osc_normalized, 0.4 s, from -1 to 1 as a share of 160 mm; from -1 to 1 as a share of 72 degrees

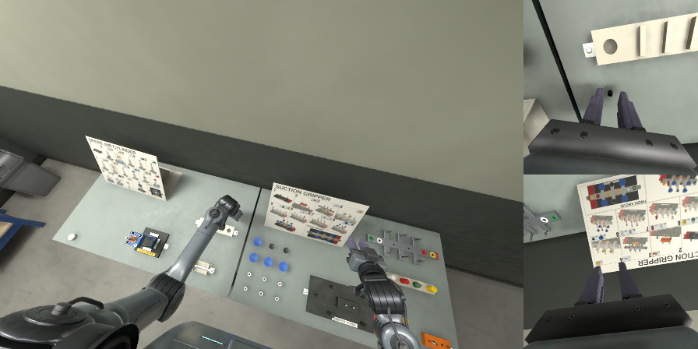R 363 -300 314, 71 0 -71, 0 100 -1, 30. L 387 211 47, 0 0 -100, 32 95 0, 28. Base. Head 15 64. Camera 220 16 992, 42 11 -90, 26 -97 0

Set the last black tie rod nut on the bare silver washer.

[0.000, 0.000, 0.000, 0.000, 0.000, 0.000, 0.37, 0.003, 0.001, -0.074, 0.000, 0.000, -0.007, 0.41, 0.000, 0.000, 0.000, 0.000, 0.000]
